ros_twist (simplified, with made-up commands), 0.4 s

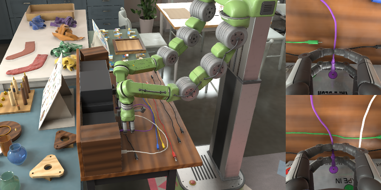R 585 30 34, 0 1 -100, -1 100 1, 0, tips 18 -8 131, 18 6 131, -18 10 129, -18 -11 129. L 584 247 41, 0 0 -100, 0 100 0, 0, tips 19 8 131, 18 -6 131, -18 -10 129, -18 10 129. Base. Camera 735 1472 1022, -15 -84 -53, -98 18 1

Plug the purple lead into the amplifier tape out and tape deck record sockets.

right_twist: {linear: {x: 0.018, y: 0.000, z: -0.001}, angular: {x: 0.00, y: 0.00, z: 0.00}}
right_gripper: {position: 0.000}
right_thumb: {thumb_x: 0.000, thumb_y: 0.000, thumb_z: 0.000}
right_index: {index_x: 0.000, index_y: 0.000, index_z: 0.000}
right_middle: {middle_x: 0.000, middle_y: 0.000, middle_z: 0.000}
right_ring: {ring_x: 0.000, ring_y: 0.000, ring_z: 0.000}
left_twist: {linear: {x: 0.019, y: 0.000, z: 0.001}, angular: {x: 0.00, y: 0.00, z: 0.00}}
left_gripper: {position: 0.000}
left_thumb: {thumb_x: 0.000, thumb_y: 0.000, thumb_z: 0.000}
left_index: {index_x: 0.000, index_y: 0.000, index_z: 0.000}
left_middle: {middle_x: 0.000, middle_y: 0.000, middle_z: 0.000}
left_ring: {ring_x: 0.000, ring_y: 0.000, ring_z: 0.000}
cmd_vel: {linear: {x: 0.000, y: 0.000}, angular: {z: 0.000}}
